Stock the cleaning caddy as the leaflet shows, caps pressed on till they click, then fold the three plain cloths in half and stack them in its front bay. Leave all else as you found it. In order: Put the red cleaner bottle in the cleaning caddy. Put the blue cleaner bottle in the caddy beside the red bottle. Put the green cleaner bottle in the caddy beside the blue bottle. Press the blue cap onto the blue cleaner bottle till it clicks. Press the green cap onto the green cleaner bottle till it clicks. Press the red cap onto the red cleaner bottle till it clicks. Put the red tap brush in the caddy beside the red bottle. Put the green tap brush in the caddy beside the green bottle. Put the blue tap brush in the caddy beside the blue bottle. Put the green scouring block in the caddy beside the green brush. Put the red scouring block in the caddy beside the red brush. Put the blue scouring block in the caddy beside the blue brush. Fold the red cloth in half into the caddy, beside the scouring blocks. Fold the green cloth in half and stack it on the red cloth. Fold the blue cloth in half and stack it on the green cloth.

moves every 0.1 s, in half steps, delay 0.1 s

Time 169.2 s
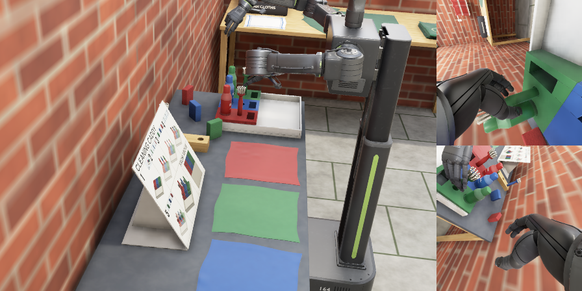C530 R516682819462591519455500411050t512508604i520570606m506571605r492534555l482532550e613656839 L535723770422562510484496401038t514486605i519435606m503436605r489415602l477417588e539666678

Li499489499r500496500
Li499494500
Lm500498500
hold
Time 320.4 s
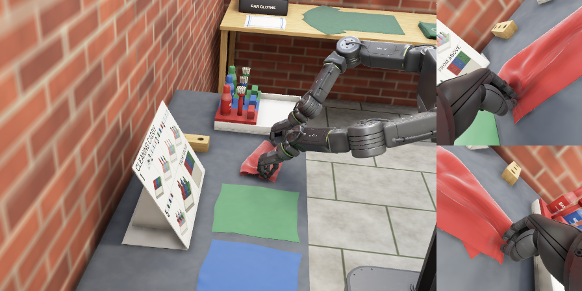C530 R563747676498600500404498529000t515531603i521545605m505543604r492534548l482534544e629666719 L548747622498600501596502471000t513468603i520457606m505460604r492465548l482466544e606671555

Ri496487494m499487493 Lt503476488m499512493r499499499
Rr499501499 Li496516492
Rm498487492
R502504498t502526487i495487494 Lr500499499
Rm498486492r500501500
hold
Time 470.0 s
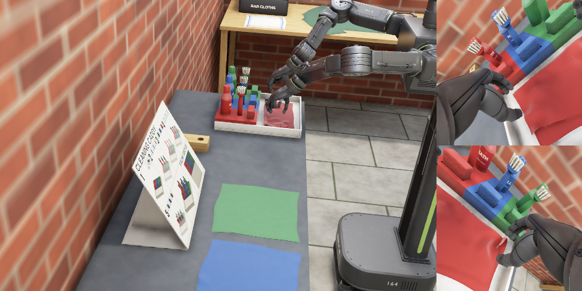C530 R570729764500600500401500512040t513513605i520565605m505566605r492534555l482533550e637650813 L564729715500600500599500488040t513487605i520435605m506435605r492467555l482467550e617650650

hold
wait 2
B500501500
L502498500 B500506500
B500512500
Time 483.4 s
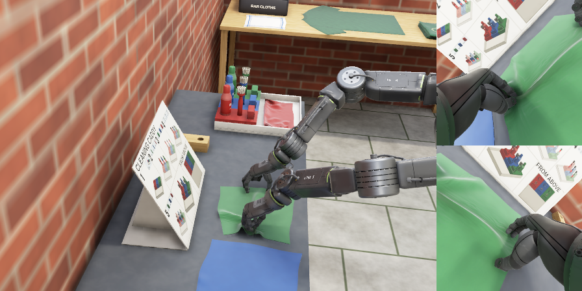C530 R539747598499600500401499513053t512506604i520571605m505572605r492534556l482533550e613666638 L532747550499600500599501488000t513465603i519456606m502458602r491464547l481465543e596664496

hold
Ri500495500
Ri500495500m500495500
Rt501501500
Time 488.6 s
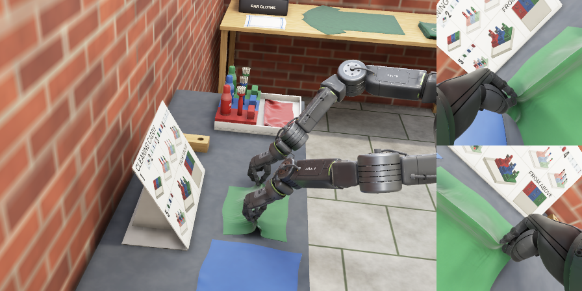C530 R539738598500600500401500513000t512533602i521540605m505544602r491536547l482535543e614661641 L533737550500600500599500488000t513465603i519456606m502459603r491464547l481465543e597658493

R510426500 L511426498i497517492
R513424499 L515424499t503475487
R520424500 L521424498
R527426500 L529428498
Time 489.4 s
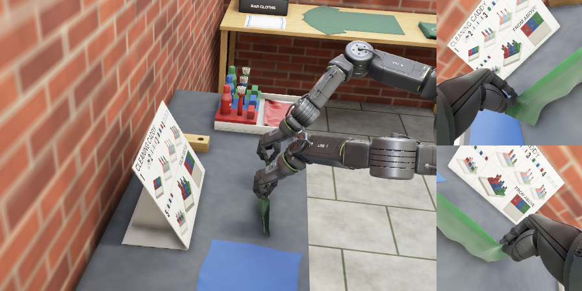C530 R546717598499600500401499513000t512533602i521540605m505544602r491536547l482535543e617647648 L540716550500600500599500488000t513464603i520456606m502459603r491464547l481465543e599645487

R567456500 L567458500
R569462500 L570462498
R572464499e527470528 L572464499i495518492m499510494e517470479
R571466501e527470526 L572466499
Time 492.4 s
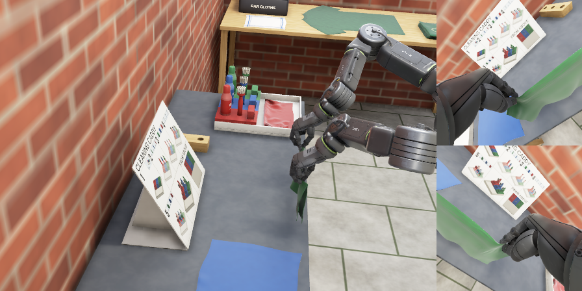C530 R570703598500600500401500513000t512533602i521540605m505544602r491536547l482535543e628636659 L563703550500600500599500488000t514464603i521457606m504458603r491464547l481465543e606634477

B500488500
B500481500
B500475500
B500468500
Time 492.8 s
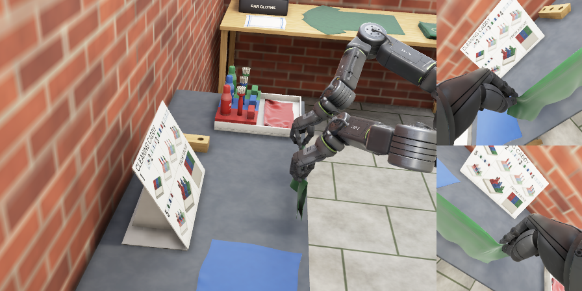C530 R570703602500600501401500513000t512533602i521540605m505544602r491536547l482535543e629636664 L564703554500600500599500488000t514464603i521457606m504458603r491464547l481465543e606634482

B500462500
B501457500
B501452500
B500447500
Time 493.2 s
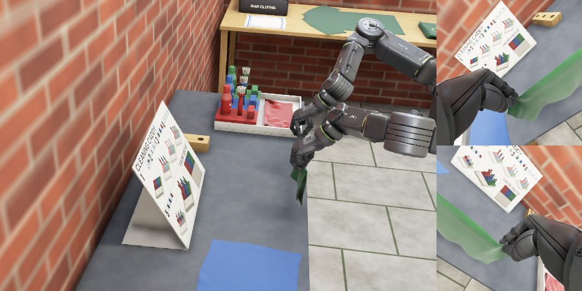C530 R572703618500600500401500513000t512533602i521540605m505544602r491536547l482535543e630636679 L566703569500600500599500488000t514464603i521457606m504458603r491464547l481465543e608634497

B500442500
B501438499
B501435499
B500433500
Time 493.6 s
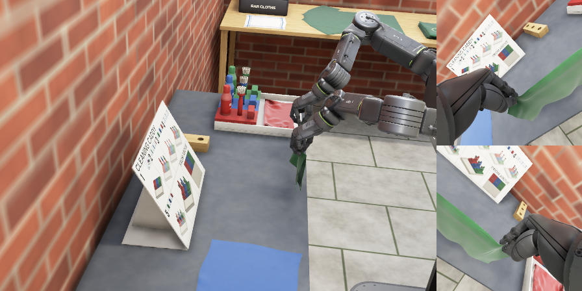C530 R575703641500600500401500513000t512533602i521540605m505544602r491536547l482535543e633636702 L569703593500600500599500487000t514464603i521457606m504458603r491464547l481465543e611633521

B500430500
B501428500
B501427500
B500427500
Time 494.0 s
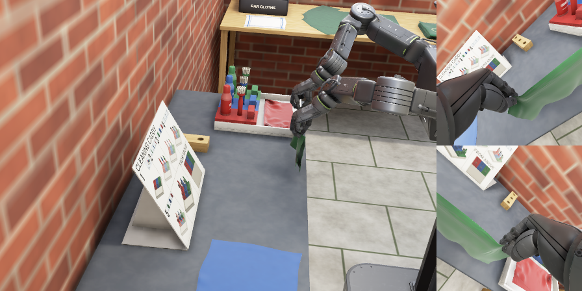C530 R578703670500600500401500513000t512533602i521540605m505544602r491536547l482535543e637636731 L572703622500600500599500487000t514464603i521457606m504458603r491464547l481465543e614634550

B500427500
B501428500
B501429500
B500431499
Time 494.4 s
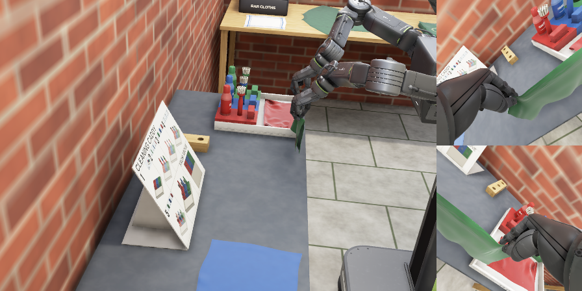C530 R582703701500600500401500513000t512533602i521540605m505544602r491536547l482535543e640636762 L576703653500600500599500487000t514464603i521457606m504458603r491464547l481465543e618634580

B500434499
B501438500
B501441500
B500445500
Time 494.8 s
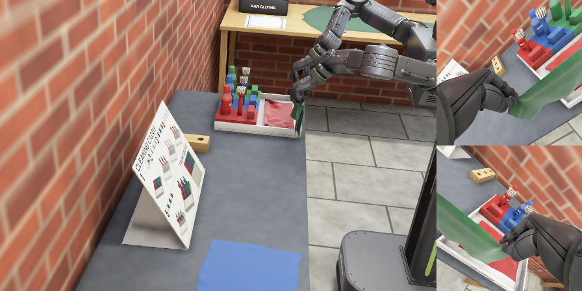C530 R585703729500600500401500513000t512533602i521540605m505544602r491536547l482535543e644636789 L579703681500600500599500487000t514464603i521457606m504458603r491464547l481465543e621634608

B500449500
B500455500
B500460500
B500466500
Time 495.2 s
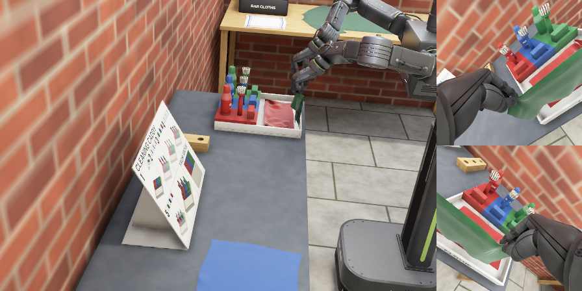C530 R588703751500600500401500513000t512533602i521540605m505544602r491536547l482535543e646636811 L582703702500600500599500487000t514464603i521457606m504458603r491464547l481465543e624633629

B501472500
B501479500
B500485500
B500491500
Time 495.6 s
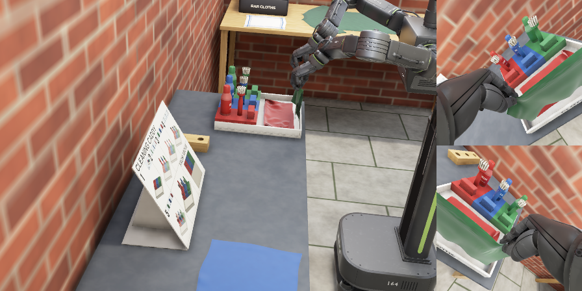C530 R589703763500600500401500513000t512533602i521540605m505544602r491536547l482535543e648636823 L583703715500600500599500487000t514464603i521457606m504458603r491464547l481465543e625634641

hold
hold
hold
hold
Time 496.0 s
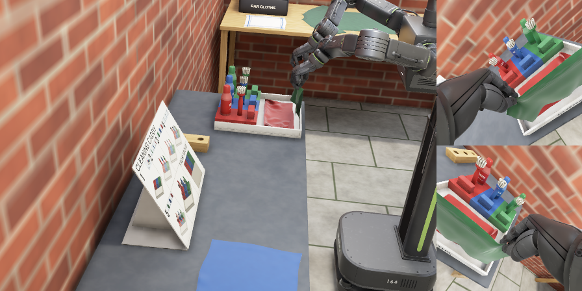C530 R590703765500600500401500513000t512533602i521540605m505544602r491536547l482535543e648636825 L583703716500600500599500487000t514464603i521457606m504458603r491464547l481465543e625634643

hold
hold
hold
hold
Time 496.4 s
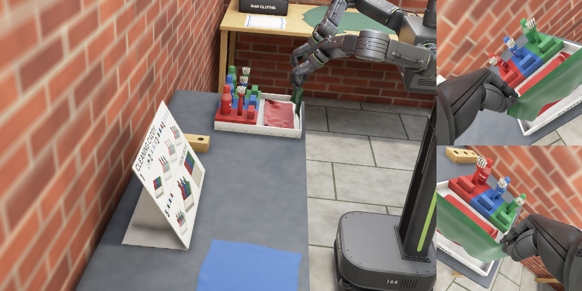C530 R590703765500600500401500513000t512533602i521540605m505544602r491536547l482535543e648636825 L583703716500600500599500487000t514464603i521457606m504458603r491464547l481465543e625634643

hold
hold
R513500497 L513500497
R524502495 L524504495
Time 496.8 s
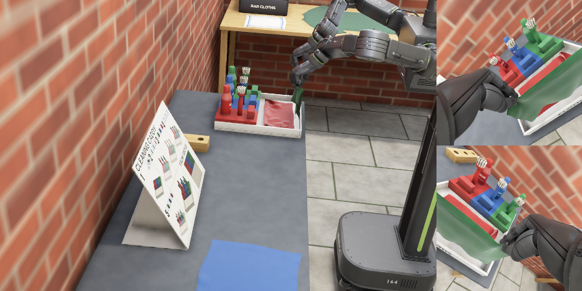C530 R590703764500600500401500513000t512533602i521540605m505544602r491536547l482535543e648636825 L583703716500600500599500487000t514464603i521457606m504458603r491464547l481465543e625634643

R537506489 L537506489
R548508486 L548510486
R553514483 L554514485
R555518483 L556518485
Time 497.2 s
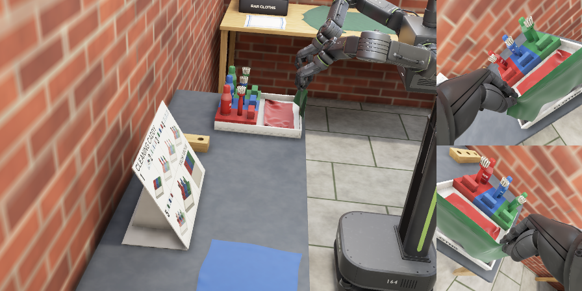C530 R595704763500600500401500513000t512533602i521540605m505544602r491536547l482535543e648636826 L589704715500600500599500487000t514464603i521457606m504458603r491464547l481465543e626634642

R550528484 L552528486
R544536487e491514496 L543538489e497514497
R533546491500498500500e489520496 L532546493
R522552494e487528495 L522552494
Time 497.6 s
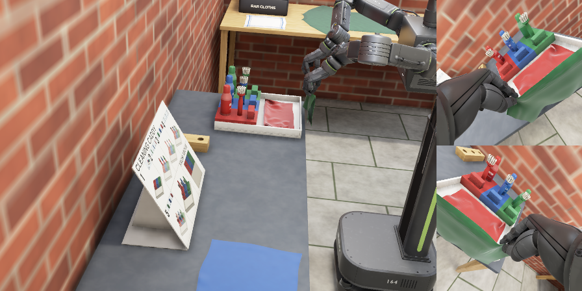C530 R602709760500600500401500513000t512533602i521540605m505544602r491536547l482535543e648638826 L596709713500600500599500487000t514464603i521457606m504458603r491464547l481465543e627636639

R511558498e485532493 L511556498
R500558500e484534490 L502558498
R489556502500500502500 L489556502500500502500
R481552504501500506500 L481554502501500506500
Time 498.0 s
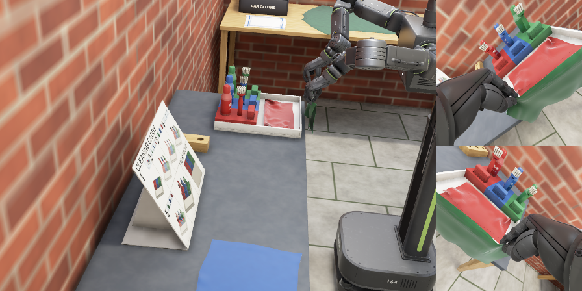C530 R604718760500600500401500512000t512533602i521540605m505544602r491536547l482535543e646642825 L597718712500600500599500487000t514464603i521457606m504458603r491464547l481465543e625640641

R472548504500500508500 L472550504500500508500
R464544507500500508500 L464544505502500509500
R458536505500500510500 L458536505502500511500
R454530507502500511500 L454532505502500511500
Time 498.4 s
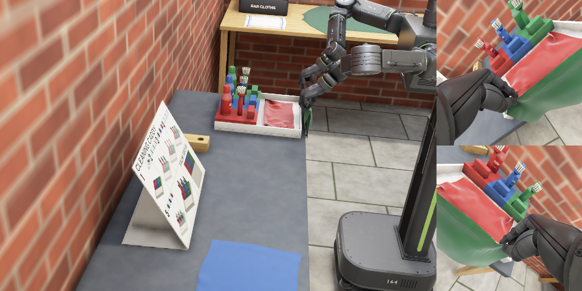C530 R599725761497600501401497512000t512533602i521540605m505544602r491536547l482535543e643648823 L593726713497600500599503487000t514464603i521457606m504458603r491464547l481465543e622646643

R451524508501500513500e487520485 L452526506501500513500e490522518
R449520508501500513500 L450520506503500513500e490516518
R447516509501500515500 L447514507503500515500e492516519
R445512509503500515500 L445512507503500515500
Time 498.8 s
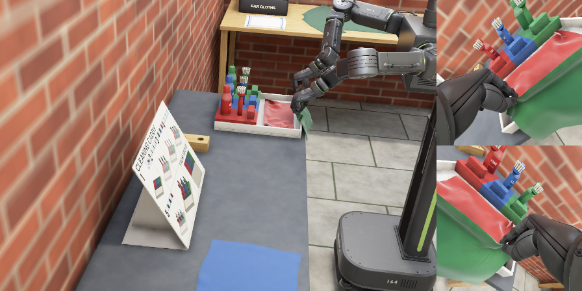C530 R590730762491600501401491512000t512533602i521540605m505544602r491536547l482535543e641651821 L584730714491600501599509487000t514464603i521457606m504458603r491464547l481465543e621650645

R443510508503500515500 L443510506501500515500
R443506506503500515500e489516485 L443506508501500515500
R445508507501500515500e489518485 L445508507501500515500
R445510507501500516500e489518483 L445510507503500515500e493510515
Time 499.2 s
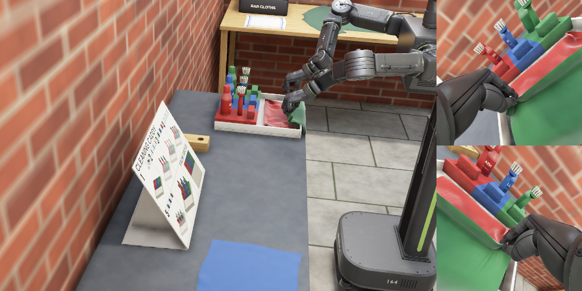C530 R581731763484599503402483512000t512533602i521540605m505544602r491536547l482535543e640654819 L575731715483599502598517487000t514464603i521457606m504458603r491464547l481465543e620652647

R447514509501500516500e489524483 L445514507503500515500e492530521
R447518509501500516500e489528483 L447518507503500515500e492534521
R447520509503500515500e490530481 L447520507503500515500e492536521
R450524506503500515500e488532477 L450524506503500515500
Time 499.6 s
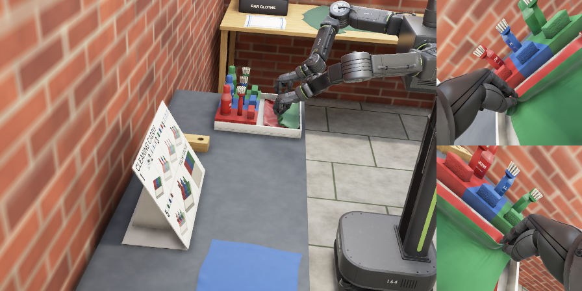C530 R572734764476597503404475512000t512533602i521540605m505544602r491536547l482535543e638657817 L566734717476597503596524488000t514464603i521457606m504458603r491464547l481465543e619655650

R454524507503500515500 L454524505501500515500
R460524506501500513500 L460524506501500515500
R468520506500500510500 L469522504
R477516503500500508500 L477516503502500509500
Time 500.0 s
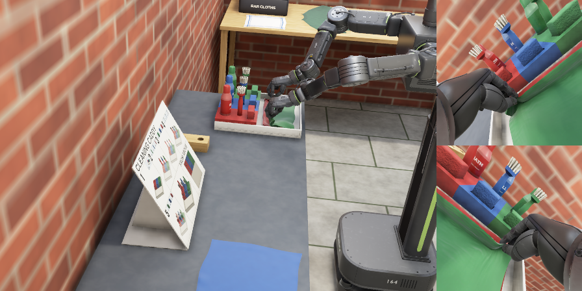C530 R564738765469595504406469512000t512533602i521540605m505544602r491536547l482535543e637662814 L558738717469595504594531488000t514465603i521457606m504458603r491464547l481465543e618660654

L487510501
R496504501 L494502501501500504500
hold
hold
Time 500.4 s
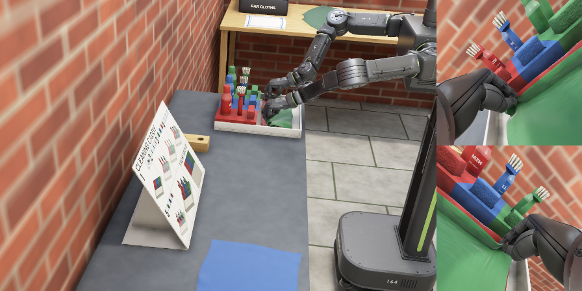C530 R562739765467594504407466512000t512533602i521540605m505544602r491536547l482535543e636665812 L556739718467594505593534488000t514465603i521457606m504459603r491464547l481465543e617663655

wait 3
Rt503515493i496493496m500497498r500500501l500500501 Lt502483492i497510496m500504497r500500501l500500501
R502498500t502500500i499505500m501506502r500499502l500499502 Lt500500499i499495500m501493501r500501503l501502504
Rt501489502i499516501m501513503r500498507l501498506 Lt499513501i499488500m501485502r500502507l501503505
Rt501486503i500516501m501513503r500498504l500498504 Lt498515501i498486499m501484502r500501504l501502505
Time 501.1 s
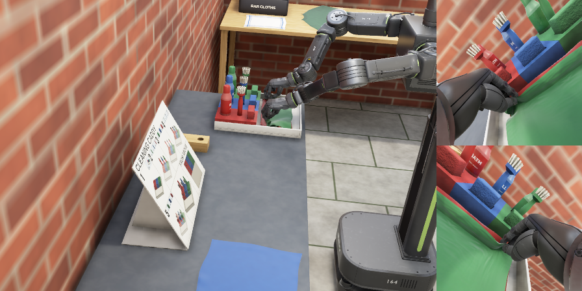C530 R562739765466594504407466512000t512534602i520542605m505546603r491536548l481535544e636665812 L555739718466594505593534488000t514465603i522456606m505457603r492464548l482465544e617663655

Rt500486502i500515500 Lt498515501i499487499m500488501
Rt500494501i500506500r500500502l500500501 Lt500507500i500494499m500495500r500500502l500500502
Rt500499500m500501500l501500501 Lt500502500m500499500
Li500501500m500501500l500500502
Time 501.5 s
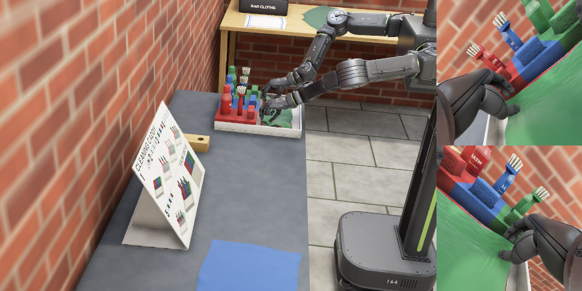C530 R562739765466594504407466512025t512520605i520558605m506558606r492534552l481533548e636665812 L555739718466594505593534488025t512479604i520442605m505441605r492466553l482467549e617663655

Rr500500502l500500501 Lr500500502
Rl500500501
Rl500500501
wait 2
R504488501500500498500 L504488499498500498500
R506476499499500496500 L506478499499500494500
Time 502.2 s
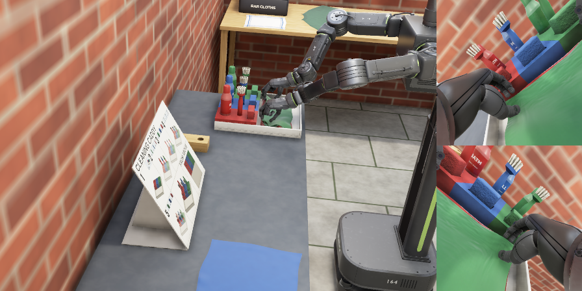C530 R562739765466594504407466512025t513521605i520558606m506558606r492534555l482533550e636665812 L555739718466594504593534488024t512479604i520443605m505442605r492466556l482467550e617663655

R508462502498500489500 L508462500498500489500
R512454502497500485500e500452508 L510454500497498485500
R511456504496500479500 L512454501496498479500
R511462504497500475500e498464500 L512462501495500474500e501470496
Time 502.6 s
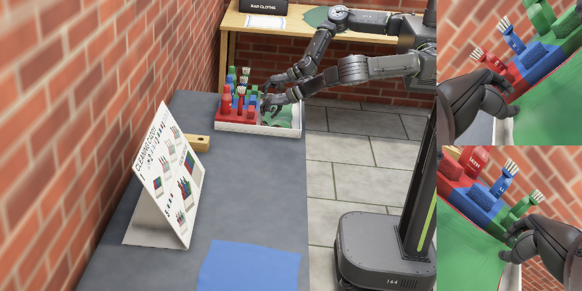C530 R563734766472596503405471512025t513521605i520558606m506558606r492534555l482533550e637661814 L557734718472596503595529488024t512479604i520443605m505442605r492466556l482467550e617659654

R511468504496500471500e500456498 L512468501496500471500e501484496
R513472507496500471500e501458496 L512474501496500469500e499474504
R513476507496500471500m500499500 L512476502498500471500
R513478505496500472500 L512478502498500473500
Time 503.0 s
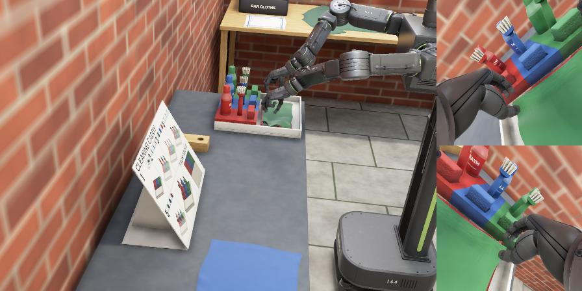C530 R565730767486599502402486513025t513521605i520558606m506558606r492534555l482533550e637654814 L559730718487599501598513488024t512479604i520443605m505442605r492466556l482467550e618655653

R511482504497500477500 L510482502498500479500
R509486504497500483500 L510486502497500483500
R506490501
hold
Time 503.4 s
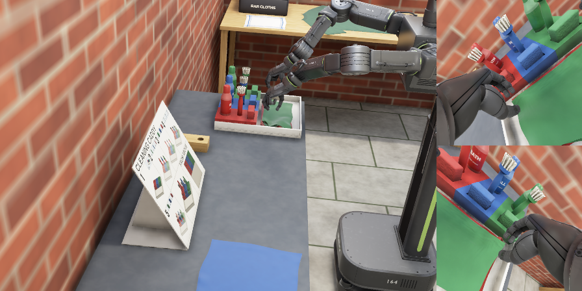C530 R567727767498600500401498513024t513521605i520558606m506557606r492534555l482533550e637649814 L560727718498600500599502488024t512479604i520443605m505442605r492466556l482467550e618651655

hold
hold
hold
hold
B500504500
